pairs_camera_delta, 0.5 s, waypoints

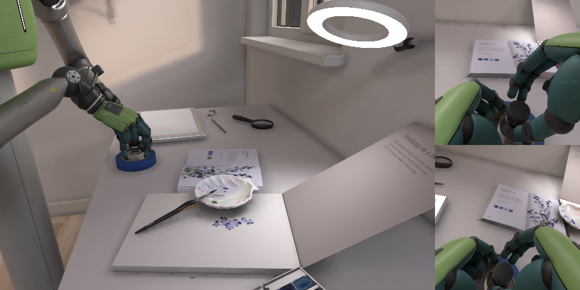R -232 -13 880, 9 73 67, 98 4 -18, 40, tips 15 19 125, 24 74 125, 6 74 125, -10 40 66, -22 39 59. L -231 24 903, 10 92 -39, -99 7 -8, 25, tips 15 -20 124, 16 -73 126, 6 -45 63, -10 -43 56, -22 -42 51. Camera 385, -3 -93 -37

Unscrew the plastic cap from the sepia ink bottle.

R: position x=+0 y=+0 z=+1 rotation rx=+0.2 ry=+23.1 rz=+9.3 grip=+1 thumb thumb_x=+0 thumb_y=+0 thumb_z=+0 middle middle_x=+0 middle_y=+0 middle_z=+0 ring ring_x=+0 ring_y=+0 ring_z=+0 little little_x=+0 little_y=+0 little_z=+0 | L: position x=+0 y=+1 z=+0 grip=-15 thumb thumb_x=+0 thumb_y=-9 thumb_z=-2 index index_x=+1 index_y=+7 index_z=-1 middle middle_x=+0 middle_y=+1 middle_z=+1 ring ring_x=+0 ring_y=+0 ring_z=+1 little little_x=+1 little_y=+1 little_z=+1
